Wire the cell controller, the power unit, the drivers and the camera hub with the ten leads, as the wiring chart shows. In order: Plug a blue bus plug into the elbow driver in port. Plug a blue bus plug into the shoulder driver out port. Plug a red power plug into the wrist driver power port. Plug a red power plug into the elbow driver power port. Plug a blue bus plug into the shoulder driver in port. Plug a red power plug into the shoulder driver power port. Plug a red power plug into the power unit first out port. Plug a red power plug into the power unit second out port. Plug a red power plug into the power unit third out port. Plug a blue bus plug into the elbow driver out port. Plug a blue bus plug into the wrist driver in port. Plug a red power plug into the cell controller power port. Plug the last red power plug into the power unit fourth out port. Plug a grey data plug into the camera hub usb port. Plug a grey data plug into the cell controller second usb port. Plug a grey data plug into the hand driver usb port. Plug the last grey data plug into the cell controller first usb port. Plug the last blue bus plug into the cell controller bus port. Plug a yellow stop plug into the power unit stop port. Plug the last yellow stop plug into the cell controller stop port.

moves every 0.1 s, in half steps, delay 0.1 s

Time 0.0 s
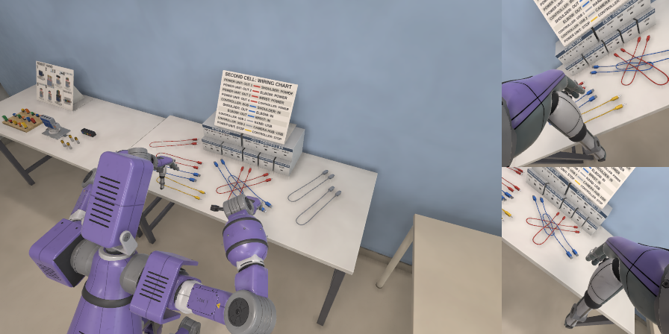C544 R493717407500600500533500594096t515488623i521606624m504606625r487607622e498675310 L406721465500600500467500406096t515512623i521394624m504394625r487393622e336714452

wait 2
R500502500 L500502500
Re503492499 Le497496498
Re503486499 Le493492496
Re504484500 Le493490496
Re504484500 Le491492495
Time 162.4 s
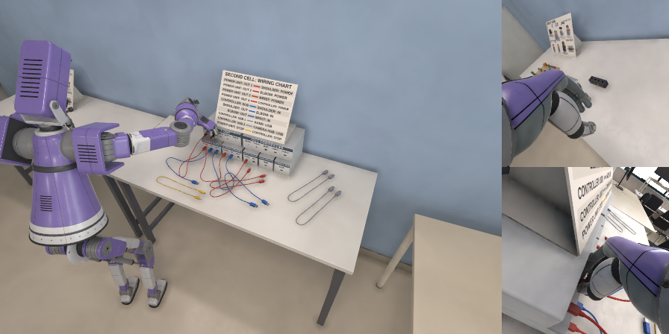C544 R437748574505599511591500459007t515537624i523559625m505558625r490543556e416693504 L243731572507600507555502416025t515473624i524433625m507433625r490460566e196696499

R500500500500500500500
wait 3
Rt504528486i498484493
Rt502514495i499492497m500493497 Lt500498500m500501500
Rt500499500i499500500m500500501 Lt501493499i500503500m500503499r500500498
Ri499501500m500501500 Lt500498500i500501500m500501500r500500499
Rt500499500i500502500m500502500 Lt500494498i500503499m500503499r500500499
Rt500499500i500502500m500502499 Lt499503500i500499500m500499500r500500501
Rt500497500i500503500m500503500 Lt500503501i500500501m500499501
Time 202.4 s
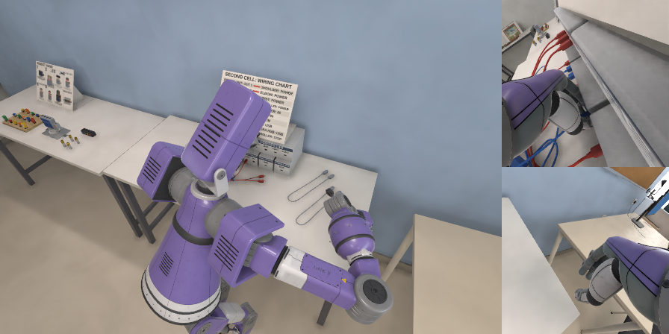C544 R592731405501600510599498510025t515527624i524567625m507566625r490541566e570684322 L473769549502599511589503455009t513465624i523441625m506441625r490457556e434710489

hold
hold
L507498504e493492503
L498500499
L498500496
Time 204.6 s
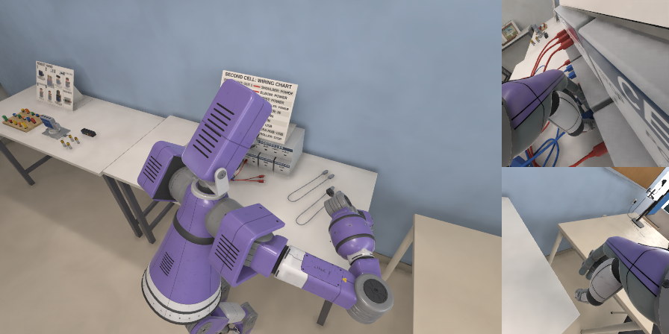C544 R593731405501600509599498510025t515527624i524567625m507566625r490541566e570683322 L472769549504599511589502454020t515471624i524435625m504438624r490458557e432710490

Lt500501500m502491501r500501506
L495494497m502493501r500501505
L490476485500504500500m502494501r500501504
L486452477500512500500m502496502
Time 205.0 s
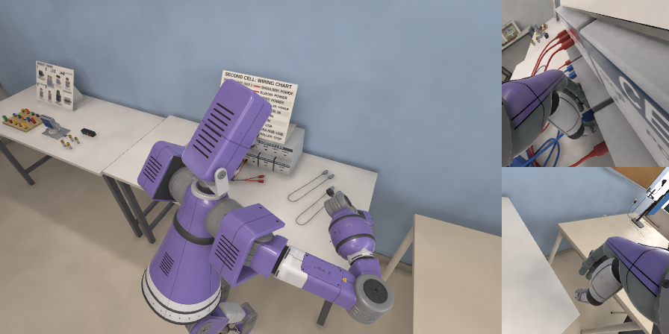C544 R593731405501600509599498510025t515527624i524567625m507566625r490541566e570684322 L472768548503599512589502454028t515474624i524433625m506429625r490459564e429709490

L483424478498524499500m500503501
L482406483498534499500m499505500r500500501
L482404487499538502500m499506499
L478418482499538502500e431448506
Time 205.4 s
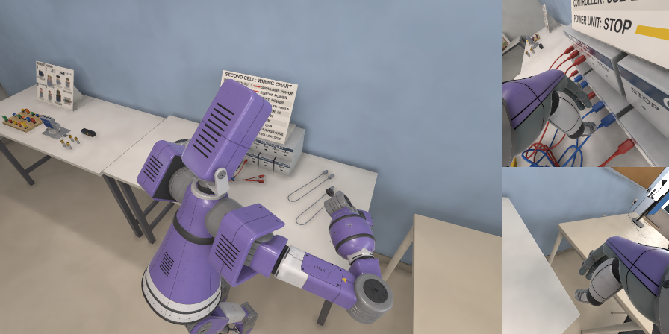C544 R593731405501600510599498510025t515527624i524567625m507566625r490541566e570683322 L468751544506599511578502438027t515474624i524433625m507430626r490460566e415702492

L468440464497538501500
L455460443498536499500
L448488423498534499500
L447508413500530500500
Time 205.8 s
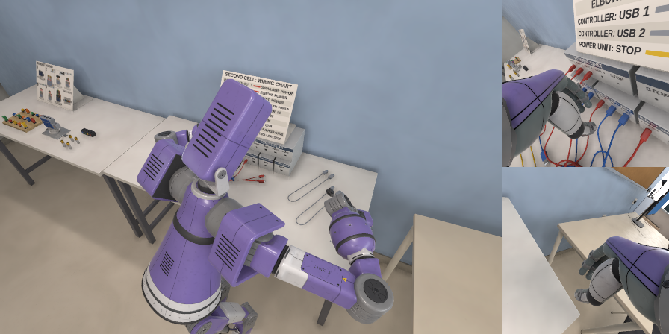C544 R593731405501600509599498510025t515527624i524567625m507566625r490541566e570683322 L461740535508599509559503419026t515474624i524433625m506433625r490460566e396691489

L447522405497528501500
L449532409497526501500
L451544415497526501500
L456550422497526501500
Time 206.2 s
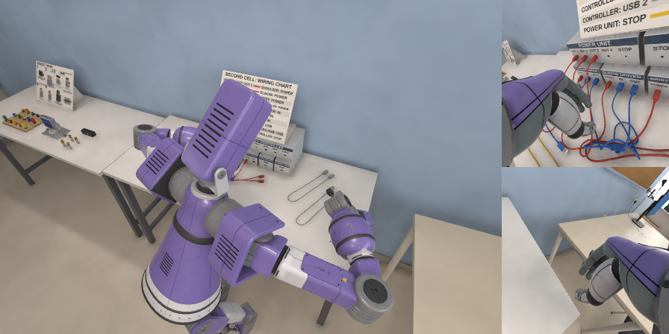C544 R593731405501600510599498510025t515527624i524567625m507566625r490541566e570683322 L450745515509599507541503409026t515474624i524433625m506433625r490460566e382676483

L469546447498522499500
L482536471498516499500
L494520487
L499506497
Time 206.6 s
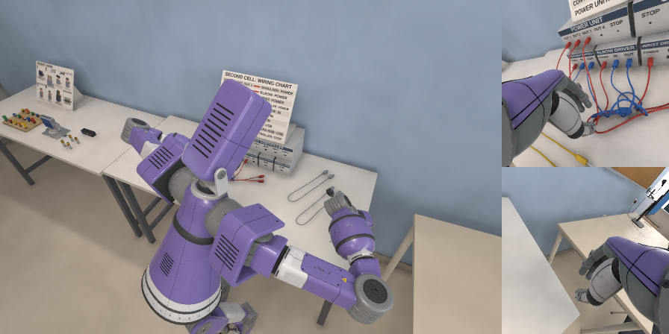C544 R593731405501600509599498510025t515527624i524567625m507566625r490541566e570683322 L444754505510599505527502404026t515474624i524433625m506433625r490460566e380671481

hold
hold
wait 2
L501500503
hold
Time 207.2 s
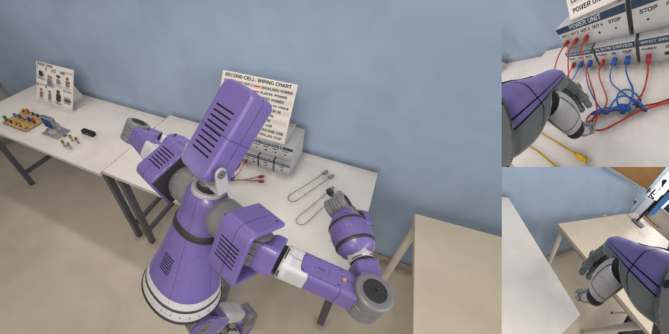C544 R593731405501600509599498510025t515527624i524567625m507566625r490541566e570683322 L444754505510599505527502404026t515474624i524433625m506433625r490460566e380671481

hold
hold
L502500504500486500500t500496500i500505500m500504500
L504500505500474500500m500505500
L506500506500470500500t500496500
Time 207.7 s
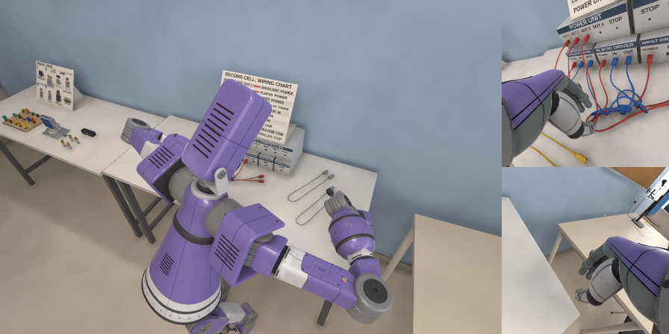C544 R593731405501600509599498510025t515527624i524567625m507566625r490541566e570683322 L444754506510599505533502406022t515472624i524435626m506435625r490460566e381675482

L506500506499468502500t500494499i500503499m500503499r500500499
L504500505499468502500t500499500i500501500m500501500r500500499
L503500507502468501500t500496499i500502499m500502499
L503500507502468501500t500502501i500499501m500499501r500500501
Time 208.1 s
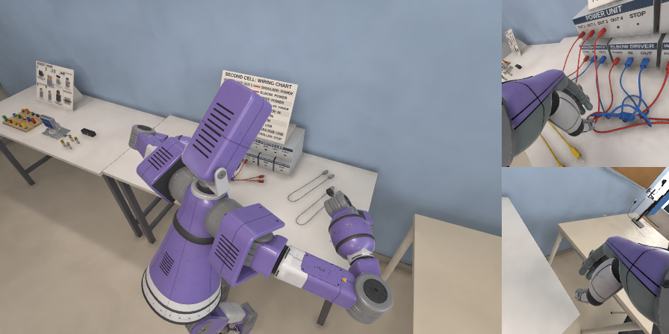C544 R593731405501600509599498510025t515527624i524567625m507566625r490541566e570683322 L445754507508599507554502416014t515467624i524439625m506438625r490460565e385684483

L505500508500468500500i500499500r500500501e524532510
L506502506499470502500e526528511
L506500506499470502500e525530508
L504500505500468500500
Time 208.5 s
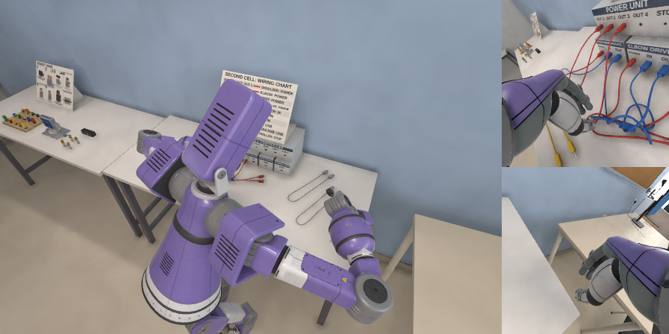C544 R593731405501600509599498510025t515527624i524567625m507566625r490541566e570683322 L446754508505599509572502431016t515469625i524438625m506437626r490460566e390690485

L503500507500470500500
L502500504500482500500
hold
hold
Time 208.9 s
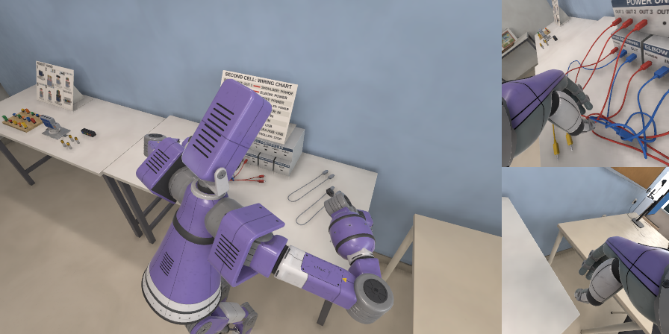C544 R593731405501600509599498510025t515527624i524567625m507566625r490541566e570683322 L447754509504599509583502445017t515469625i524438625m506437626r490460566e393694486

hold
hold
L501500503499516502500
L501500503498530503500
L501500503497538505500
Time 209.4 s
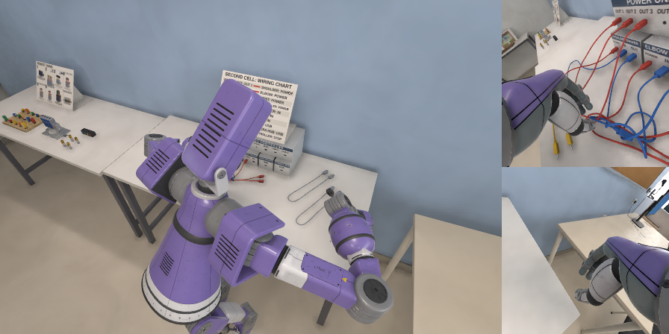C544 R593731405501600509599498510025t515527624i524567625m507566625r490541566e570683322 L447754510504600509579502439017t515469625i524438625m506437626r490460566e392692486

L502500501498538503500
L502500501498536503500
L502502501498536503500
L501502503498538503500
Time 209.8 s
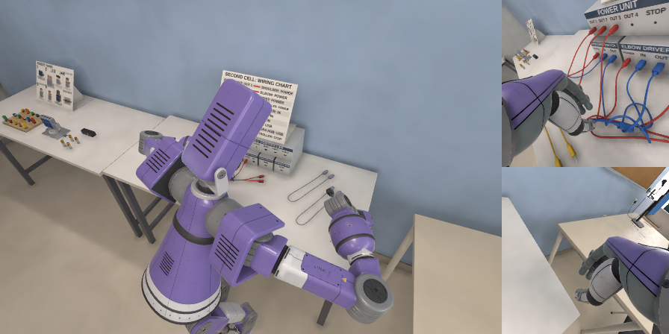C544 R593731405501600509599498510025t515527624i524567625m507566625r490541566e570683322 L447755510502600506559503420017t515469625i524438625m506437626r490460566e388688485

L501500503498536503500
L501500503498536503500
L502500501498536503500
L502500501498536503500
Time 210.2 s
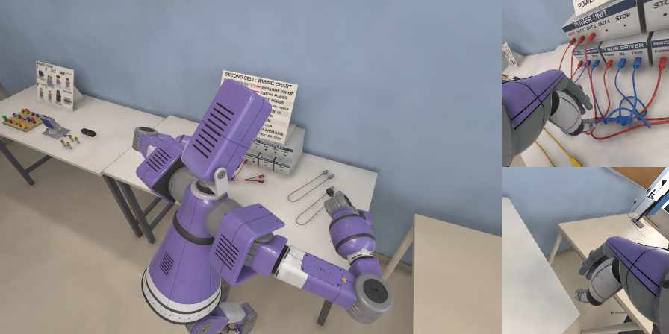C544 R593731405501600509599498510025t515527624i524567625m507566625r490541566e570683322 L447755510501600504535503406017t515469625i524438625m506437626r490460566e384681483

L501504503498534503500
L501520503499522502500
L500534500
L500534500
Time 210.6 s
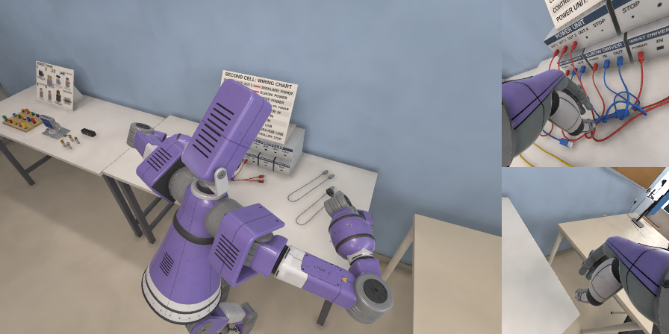C544 R593731405501600509599498510025t515527624i524567625m507566625r490541566e570683322 L447758511499600503516503401017t515469625i524438625m506437626r490460566e383680482

L500524500
L500512500
hold
L500500500
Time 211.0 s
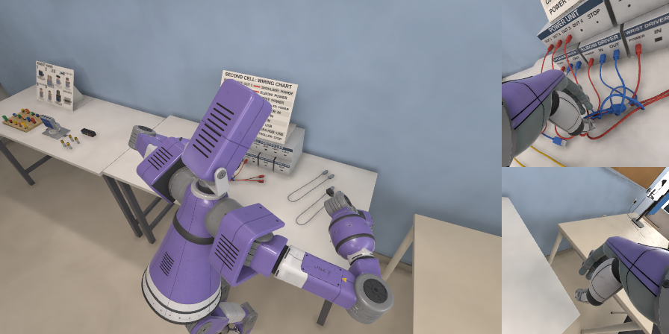C544 R593731405501600509599498510025t515527624i524567625m507566625r490541566e570683322 L447762510499600503516503401017t515469625i524438625m506437626r490460566e383682483

hold
Lt500496500i500502501m500503500
Lt500493500i500504501m500506500
Li500505500
Lt500494499i500507499m500506499
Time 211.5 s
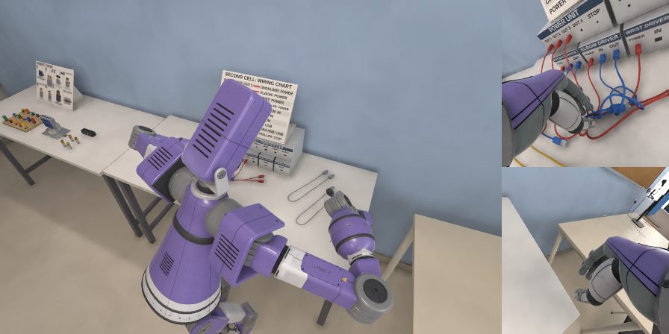C544 R593731405501600509599498510025t515527624i524567625m507566625r490541566e570683322 L447762510499600503516503401007t515464625i524441626m507442626r490460566e383682483

Lt500494499i500507499m500506499
Lt500495500i500506500m500505500
Li500505500m500505500
Lt500493499i500506499m500506499
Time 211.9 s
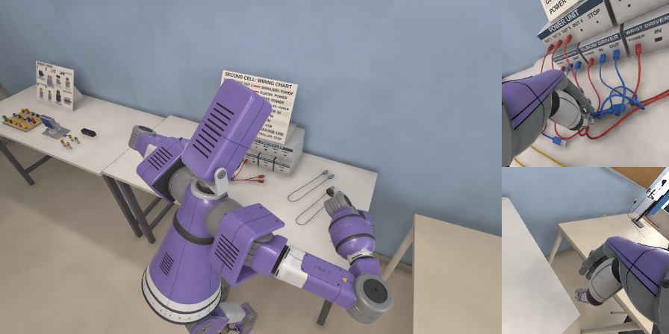C544 R593731405501600509599498510025t515527624i524567625m507566625r490541566e570683322 L447762511499600503516503401000t515462626i524447626m507446626r490460566e383682483

Lt500494499i499507498m500507499
Lt500491497i498505498m499504498r500500499
Lt500484494i497508497m498507496r500500497
Lt501477491i496511496m498510494
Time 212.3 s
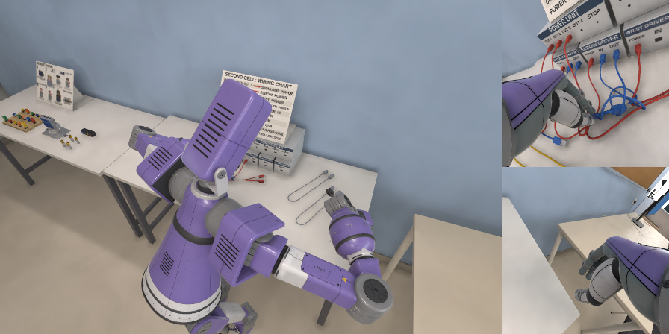C544 R593731405501600509599498510025t515527624i524567625m507566625r490541566e570683322 L447762511499600503516503401000t515462626i524448626m506448626r490460565e383682483

Lr500500497
Lr500500497
hold
Lr500500497
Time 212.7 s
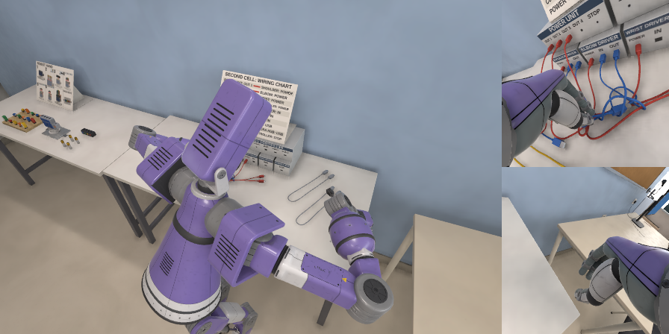C544 R593731405501600509599498510025t515527624i524567625m507566625r490541566e570683322 L447762511499600503516503401000t515461625i523449626m506450626r490460561e383682483

Lr500500497
hold
Lr500499497
hold
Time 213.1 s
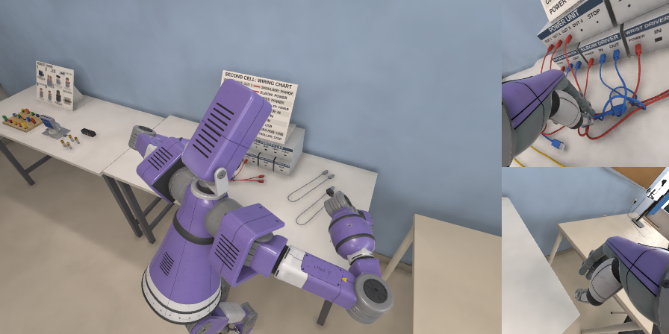C544 R593731405501600509599498510025t515527624i524567625m507566625r490541566e570683322 L447762511499600503516503401000t515461625i523449626m506450625r490459558e383682483

hold
Lt502479492i498509496m500507495
Lt501488495i499503498m500501497r500500503
Lt500500498i500493500m500493499r500501505
Lt500507499i500490500m500490500r500501506
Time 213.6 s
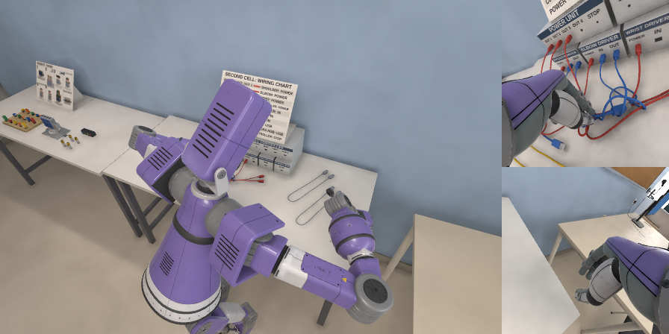C544 R593731405501600509599498510025t515527624i524567625m507566625r490541566e570683322 L447762511499600503516503401000t515461625i524448626m507449625r490459558e383682483

Lt500508500i500490500m500490501r500501506
Lt500508500i500493499m500493501r500500505
Lt500503500i500498499m500498500
Li500501500
